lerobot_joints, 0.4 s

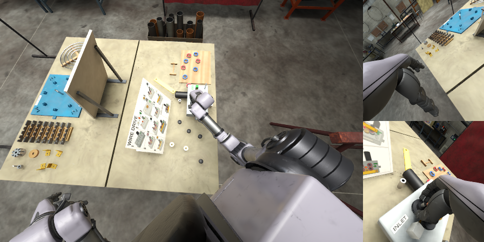R joints -6 9 105 -9 -66 30, 442 -357 79, 0 0 -100, 91 -42 0, 28, tips 15 24 124, 22 67 126, 5 67 125, -11 40 62, -27 38 56. L joints -3 29 140 3 -109 49, 380 394 288, 0 0 -100, -78 -63 0, 96, tips 15 12 123, 26 -105 124, 5 -106 125, -16 -106 122, -40 -102 103. Torso joints 637. Base. Camera 199 -34 842, 24 -21 -95, -66 -75 0
{"right_j1.pos": -6.4, "right_j2.pos": 8.6, "right_j3.pos": 105.3, "right_j4.pos": -8.9, "right_j5.pos": -66.2, "right_j6.pos": 29.7, "right_grip.pos": 29, "right_thumb_x.pos": 15.0, "right_thumb_y.pos": 24.3, "right_thumb_z.pos": 124.2, "right_index_x.pos": 22.3, "right_index_y.pos": 67.3, "right_index_z.pos": 125.8, "right_middle_x.pos": 5.0, "right_middle_y.pos": 67.2, "right_middle_z.pos": 125.5, "right_ring_x.pos": -11.4, "right_ring_y.pos": 40.3, "right_ring_z.pos": 62.4, "right_little_x.pos": -27.2, "right_little_y.pos": 38.1, "right_little_z.pos": 56.4, "left_j1.pos": -3.2, "left_j2.pos": 28.8, "left_j3.pos": 139.9, "left_j4.pos": 2.6, "left_j5.pos": -109.2, "left_j6.pos": 49.2, "left_grip.pos": 100, "left_thumb_x.pos": 15.0, "left_thumb_y.pos": 12.0, "left_thumb_z.pos": 123.1, "left_index_x.pos": 25.9, "left_index_y.pos": -105.4, "left_index_z.pos": 124.4, "left_middle_x.pos": 5.0, "left_middle_y.pos": -106.2, "left_middle_z.pos": 125.3, "left_ring_x.pos": -16.1, "left_ring_y.pos": -106.3, "left_ring_z.pos": 121.7, "left_little_x.pos": -39.7, "left_little_y.pos": -102.0, "left_little_z.pos": 103.2, "t1.pos": 637.5, "forward.pos": 0.0, "left.pos": 0.0, "turn_left.pos": 0.0}

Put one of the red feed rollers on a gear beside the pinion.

{"right_j1.pos": -5.1, "right_j2.pos": 12.6, "right_j3.pos": 111.5, "right_j4.pos": -5.4, "right_j5.pos": -73.7, "right_j6.pos": 30.3, "right_grip.pos": 27, "right_thumb_x.pos": 15.3, "right_thumb_y.pos": 25.4, "right_thumb_z.pos": 124.2, "right_index_x.pos": 22.7, "right_index_y.pos": 67.4, "right_index_z.pos": 125.8, "right_middle_x.pos": 5.0, "right_middle_y.pos": 67.4, "right_middle_z.pos": 125.5, "right_ring_x.pos": -11.5, "right_ring_y.pos": 39.9, "right_ring_z.pos": 65.1, "right_little_x.pos": -27.2, "right_little_y.pos": 37.7, "right_little_z.pos": 58.8, "left_j1.pos": -3.1, "left_j2.pos": 28.5, "left_j3.pos": 139.9, "left_j4.pos": 2.4, "left_j5.pos": -109.3, "left_j6.pos": 48.9, "left_grip.pos": 100, "left_thumb_x.pos": 15.0, "left_thumb_y.pos": 12.0, "left_thumb_z.pos": 123.1, "left_index_x.pos": 25.9, "left_index_y.pos": -105.4, "left_index_z.pos": 124.4, "left_middle_x.pos": 5.0, "left_middle_y.pos": -106.2, "left_middle_z.pos": 125.3, "left_ring_x.pos": -16.1, "left_ring_y.pos": -106.3, "left_ring_z.pos": 121.7, "left_little_x.pos": -39.7, "left_little_y.pos": -102.0, "left_little_z.pos": 103.2, "t1.pos": 637.5, "forward.pos": 0.2, "left.pos": -0.2, "turn_left.pos": 0.0}
